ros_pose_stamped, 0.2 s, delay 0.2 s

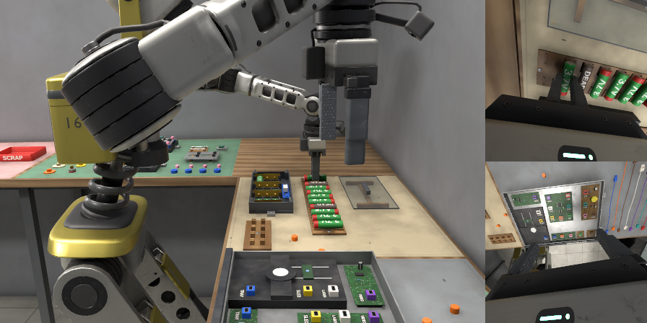R 330 -399 315, 0 0 -100, 0 -100 0, 110. L 467 334 34, 0 1 -100, -13 -99 -1, 17. Base. Camera 177 -937 449, 6 96 -27, 100 -7 -3
right_pose: {position: {x: 0.3299, y: -0.3990, z: 0.3151}, orientation: {x: -1.000, y: 0.000, z: 0.000, w: 0.000}}
right_gripper: {position: 0.1100}
left_pose: {position: {x: 0.4674, y: 0.3336, z: 0.0336}, orientation: {x: -0.998, y: 0.065, z: 0.001, w: 0.003}}
left_gripper: {position: 0.0169}
base: {forward: 0.0000, left: 0.0000, turn_left: 0.000}

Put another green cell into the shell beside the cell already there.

right_pose: {position: {x: 0.3297, y: -0.3991, z: 0.3152}, orientation: {x: -1.000, y: 0.000, z: 0.000, w: 0.000}}
left_pose: {position: {x: 0.4338, y: 0.3363, z: 0.0679}, orientation: {x: -0.992, y: -0.128, z: 0.000, w: 0.004}}
left_gripper: {position: 0.0000}
base: {forward: -0.0002, left: 0.0000, turn_left: 0.000}
